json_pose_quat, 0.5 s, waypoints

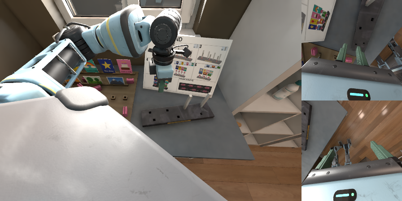R 375 -270 287, 1 1 -100, -1 -100 -1, 110. L 451 197 173, 0 0 -100, -72 -69 0, 28. Base. Head 38 54. Camera 191 45 481, 46 36 -81, 61 -79 0
{"right": {"position": [0.375, -0.270, 0.287], "rotation": [0.005, -1.000, 0.005, -0.004], "gripper": 0.110}, "left": {"position": [0.451, 0.197, 0.173], "rotation": [0.000, 0.920, -0.393, 0.003], "gripper": 0.028}, "base": [0.000, 0.000, 0.000], "head": [0.662, 0.941]}

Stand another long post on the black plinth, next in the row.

{"right": {"rotation": [0.004, -1.000, 0.005, -0.004]}, "left": {"position": [0.352, 0.365, 0.176], "rotation": [0.000, 0.910, -0.415, 0.001], "gripper": 0.031}}
